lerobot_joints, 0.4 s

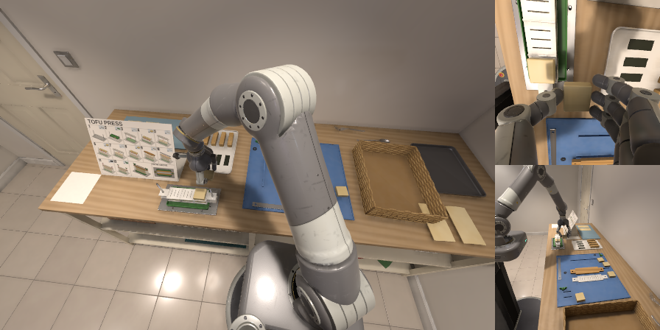R joints -36 39 18 100 -35 48 49, 439 434 143, 7 1 -100, 99 8 7, 45, tips 0 -35 175, 30 32 177, 0 33 178, -30 33 177. Torso joints 874. Base. Head 10 55. Camera 11 169 873, 57 10 -82, 17 -99 0
{"j1.pos": -36.1, "j2.pos": 38.9, "j3.pos": 18.4, "j4.pos": 100.1, "j5.pos": -34.6, "j6.pos": 48.2, "j7.pos": 49.2, "grip.pos": 29, "thumb_x.pos": 0.0, "thumb_y.pos": -34.7, "thumb_z.pos": 175.4, "index_x.pos": 30.3, "index_y.pos": 32.0, "index_z.pos": 177.0, "middle_x.pos": 0.0, "middle_y.pos": 33.1, "middle_z.pos": 177.9, "ring_x.pos": -30.3, "ring_y.pos": 33.2, "ring_z.pos": 177.4, "t1.pos": 874.2, "forward.pos": 0.0, "left.pos": 0.0, "turn_left.pos": 0.0, "pan.pos": 9.9, "tilt.pos": 54.9}

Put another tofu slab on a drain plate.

{"j1.pos": -46.3, "j2.pos": 42.0, "j3.pos": 17.6, "j4.pos": 96.1, "j5.pos": -35.4, "j6.pos": 49.9, "j7.pos": 58.0, "grip.pos": 20, "thumb_x.pos": 0.0, "thumb_y.pos": -32.4, "thumb_z.pos": 175.1, "index_x.pos": 30.3, "index_y.pos": 32.1, "index_z.pos": 177.0, "middle_x.pos": 0.0, "middle_y.pos": 30.4, "middle_z.pos": 177.4, "ring_x.pos": -30.3, "ring_y.pos": 32.5, "ring_z.pos": 177.6, "t1.pos": 874.2, "forward.pos": 0.0, "left.pos": 0.0, "turn_left.pos": 0.0, "pan.pos": 9.9, "tilt.pos": 54.9}
